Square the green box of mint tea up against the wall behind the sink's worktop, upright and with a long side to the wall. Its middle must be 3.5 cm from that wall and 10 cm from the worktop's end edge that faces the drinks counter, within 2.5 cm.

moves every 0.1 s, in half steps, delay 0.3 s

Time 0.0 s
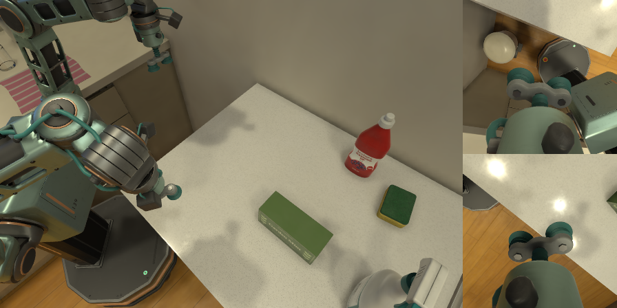C556 R457620308504599515598493520040e384576278 L444606399504599486439492421040e371572411

hold
R501502492502502498500
R506508479505506495500
R512514457510510490500
R517520442517512485500
R518524434522516480500
R521526433524516478500
R522526439526516478500
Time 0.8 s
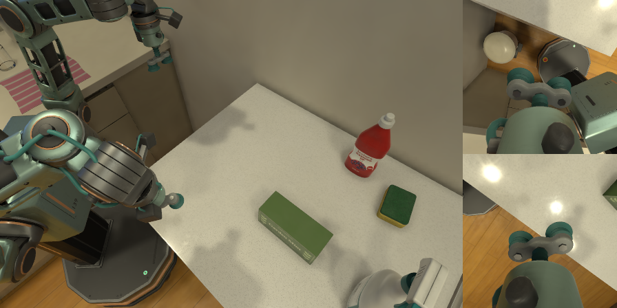C556 R459622302510598519598487515040e384578269 L445606400504599486439492421040e371572411

R520526449526516480500
R518526459528516481500
R519526465530514483500
R520526471532514484500
R521524477532514484500
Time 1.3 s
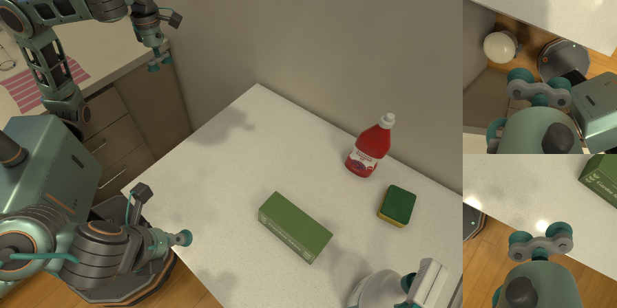C556 R464629286531588537595468496040e382591237 L445606399504599486439492421040e371572411

R521524484532512484500
R525524488531512485500
R526524491533512486500
R529522495535510486500
R533524498535510488500
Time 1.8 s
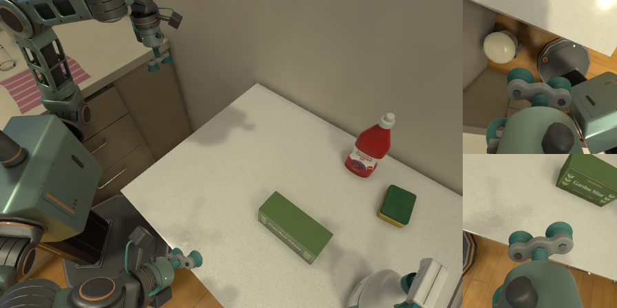C556 R469636280548569555588459475040e379610217 L445606399504599486439492421040e371572411

R536522501535510488500
R542522506534510490500
R548522507536508491500
R555522510536508491500
R563522512536508492500
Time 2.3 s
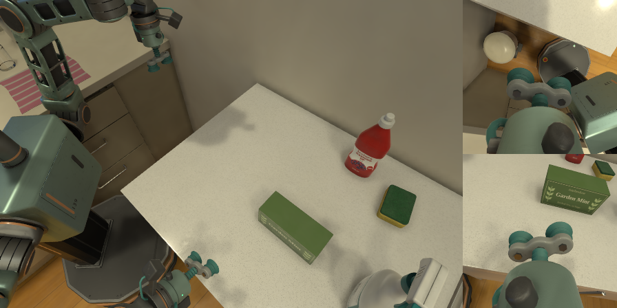C556 R478642280560544567580461454040e379627208 L445606399504599486439492421040e371572411

R568520517538508495500
R576520520538506495500
R577520523535506496500
R575518522531506498500
R562512518525504499500
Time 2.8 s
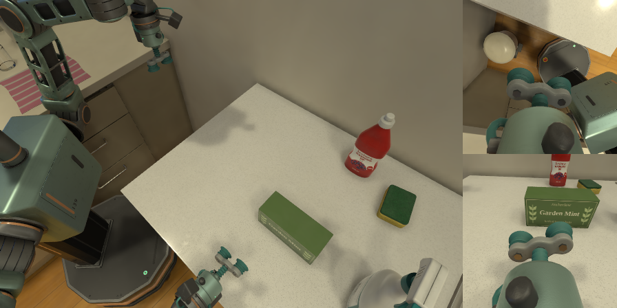C556 R494647283567518572574475438040e387635209 L445606399504599486439492421040e371572411

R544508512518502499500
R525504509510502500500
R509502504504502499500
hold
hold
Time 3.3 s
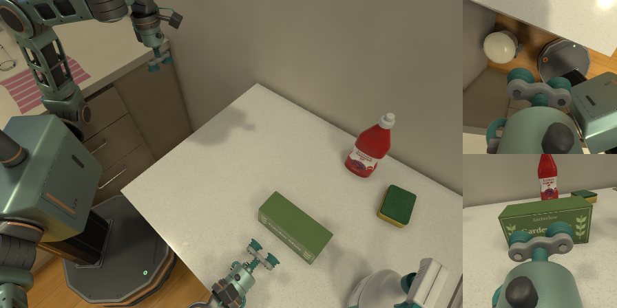C556 R510651287569501572572489431040e402641216 L445606399504599486439492421040e371572411

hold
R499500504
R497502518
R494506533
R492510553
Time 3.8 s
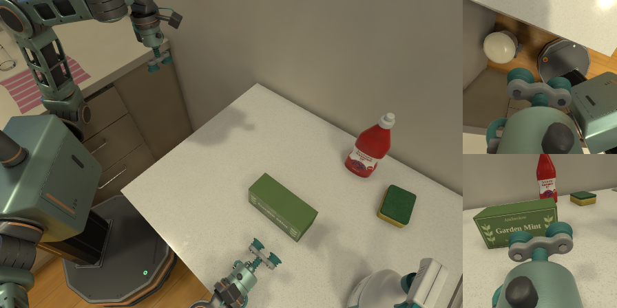C556 R510651288570500572571489431040e403642217 L445606399504599486439492421040e371572411

R493512570
R498512575
R504512568500500500460
R515506552
R523502539
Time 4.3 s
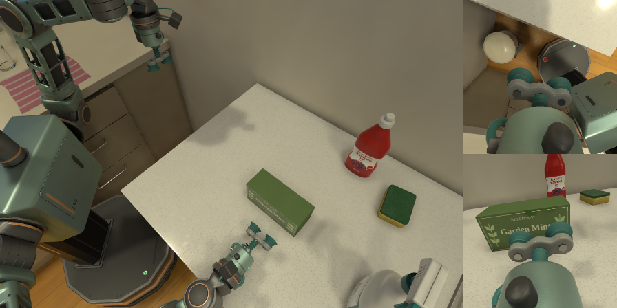C556 R509653300570500572571489431040e406641219 L445606399504599486439492421040e371572411

R522500526
R515500517
R512496510
R510494512
R505488515
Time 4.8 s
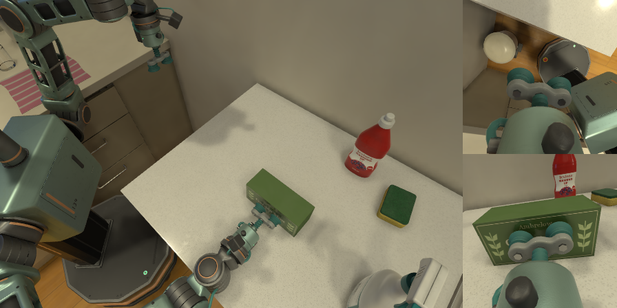C556 R513654311570500572571489431000e414640227 L445606399504599486439492421040e371572411

R501480518
R498474522
R498476522
R499486516
R500494508
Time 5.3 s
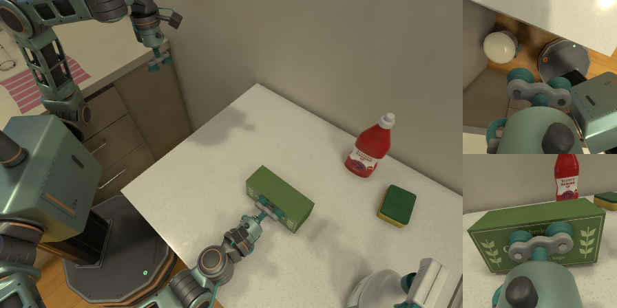C556 R515651315570500572571489431000e416639230 L445606399504599486439492421040e371572411

hold
hold
hold
hold
R501500506
hold
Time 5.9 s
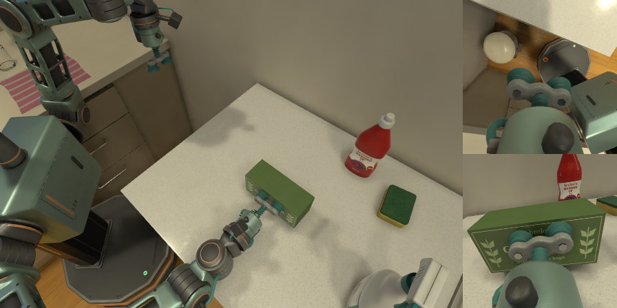C556 R515649317570500572571489431000e417637232 L445606399504599486439492421040e371572412

hold
hold
R499502518
R499502538
R500502565
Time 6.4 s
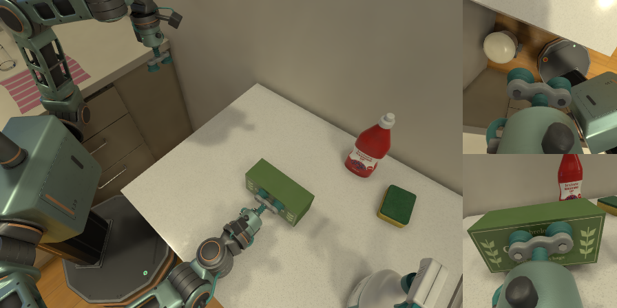C556 R515649317570500572571489431000e417637232 L445606399504599486439492421040e371572412

R500502586
R499502602
R498504609e537502562
R499504612e537506566
R500504610
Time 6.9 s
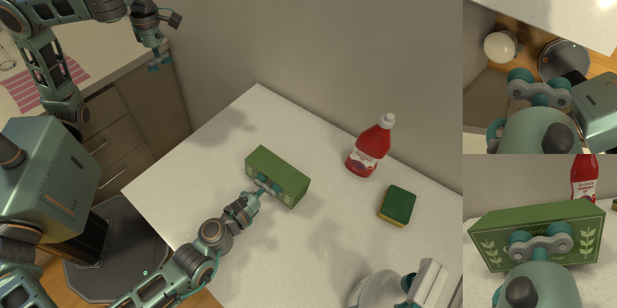C556 R515649329570500572571489431000e422636239 L445606399504599487439492421040e371572411

R498504608
R497504603502500500500
R500502600
R499502604
R497502611
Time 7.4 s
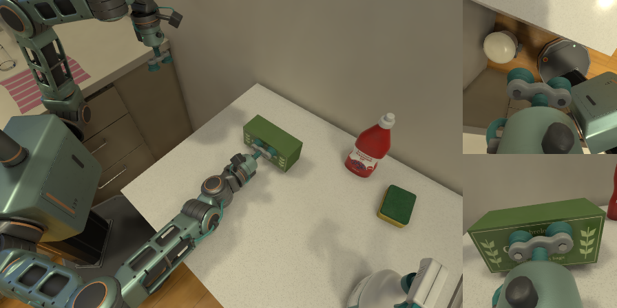C556 R514650360570500572571489431000e431636258 L444606400504599486439491421040e371572411

R497502611
R498502608
R499502602
R500504596
R504506588
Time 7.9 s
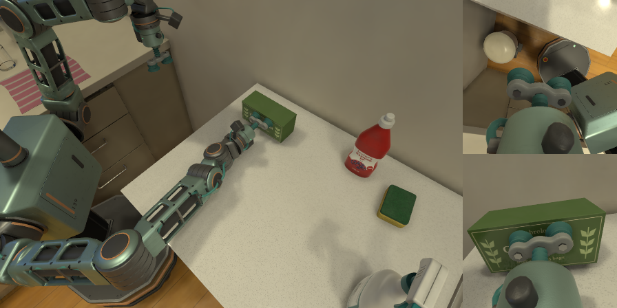C556 R514651388570500572571490431000e437638281 L445606400504599486439492421040e371572411

R508506575 L500500502
R515508562
R520510544
R522512533
R522510522
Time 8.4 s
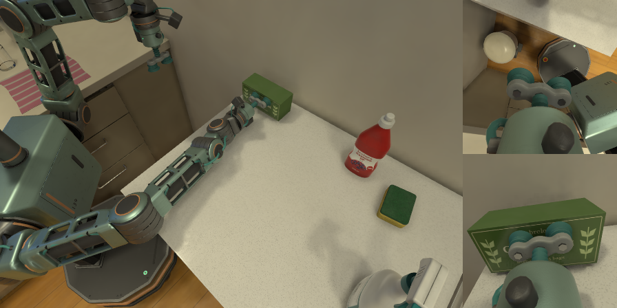C556 R515652410570500572571490431000e436643305 L444606399504599486439492421040e371572411

R519506520500500500530
R515504517
R514504513
R509502508
hold
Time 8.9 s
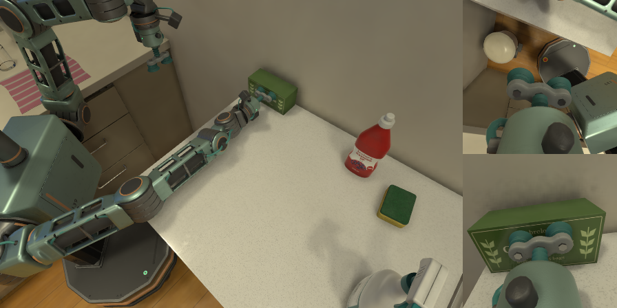C556 R520654417570500572571489431000e432649321 L444606399504599486439492421040e371572411

hold
hold
hold
hold
R500500498
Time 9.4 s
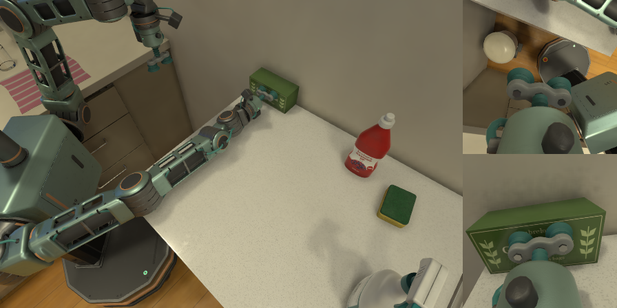C556 R522654419570500572571490431040e430651326 L444606399504599486439492421040e371572411

hold
R500500498
hold
hold
R490498488
R478494478500500502500
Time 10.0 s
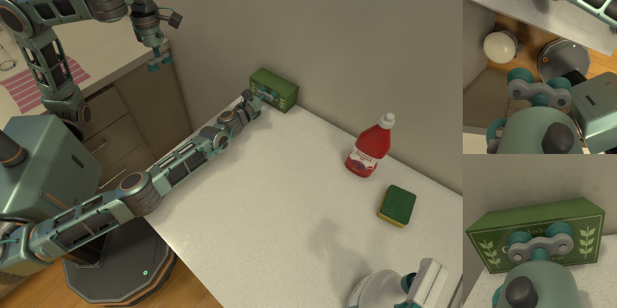C556 R522654419570500572571490431040e430651325 L444606400504599486439492421040e371572411

R467484461497500504500
R457472455493500507500
R450458450488500510500
R450448450485500514500
R454446455485498514500
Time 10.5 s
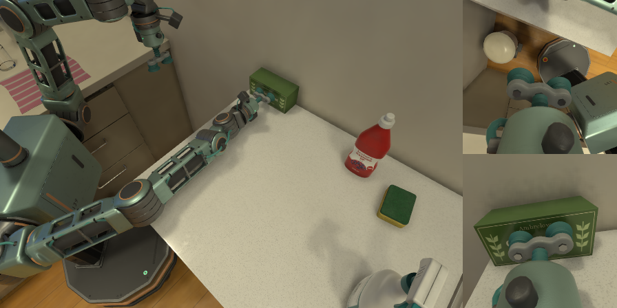C556 R518653415570501572571490431040e434646315 L445606400504599486439492421040e371572411

R461452460487498514500
R473464471490500512500
R481476480492500509500
R492488490
hold
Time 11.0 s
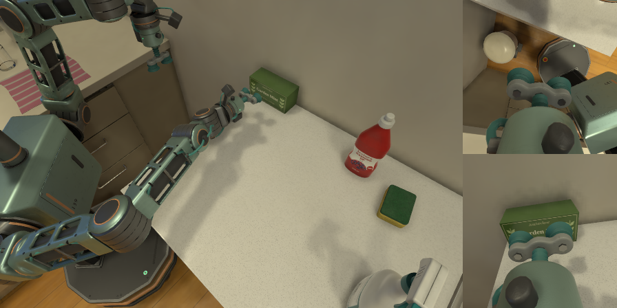C556 R506641403569516571573490432040e433628296 L444606399504599486439492421040e371572411

hold
hold
hold
hold
hold
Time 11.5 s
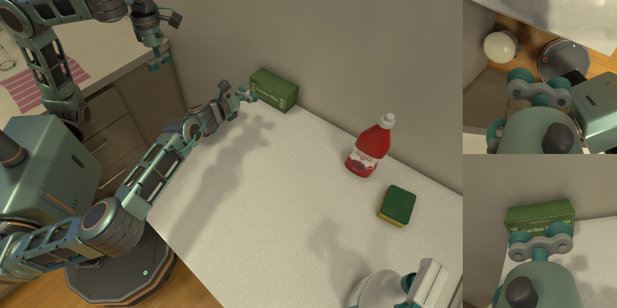C556 R504638400568521570573490432040e432624294 L445606399504599486439492421040e371572411

hold
hold
hold
hold
hold
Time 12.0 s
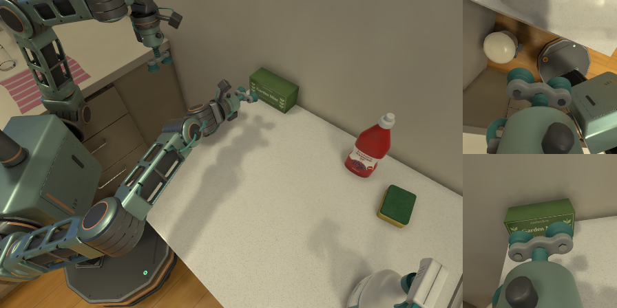C556 R504638400568521570573490432040e432624294 L445606399504599486439492421040e371572411

hold
hold
hold
hold
hold
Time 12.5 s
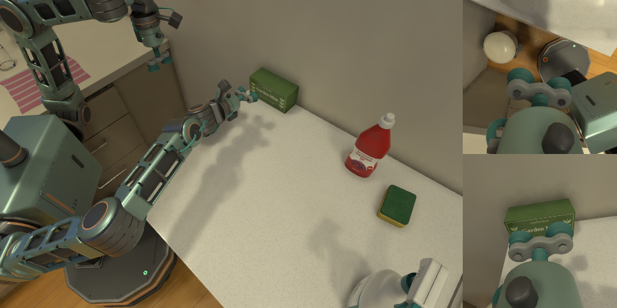C556 R504638400568521570573490432040e432624294 L445606400504599486439492421040e371572411

done
